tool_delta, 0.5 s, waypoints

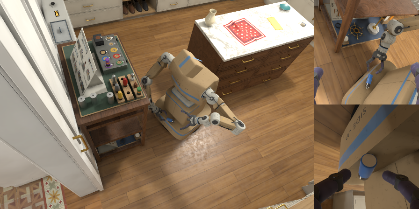R 251 1973 1067, 68 73 -11, 28 -12 95, 46, tips 0 -31 146, 0 31 147. L 341 1576 831, -65 67 36, 3 -44 90, 126, tips 0 75 146, 0 -74 147. Base. Camera 2224, 7 85 52, 100 -8 0

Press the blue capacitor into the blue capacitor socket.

R502499538498500493501t500500500i500500500 L500500500500500500500 B500501500
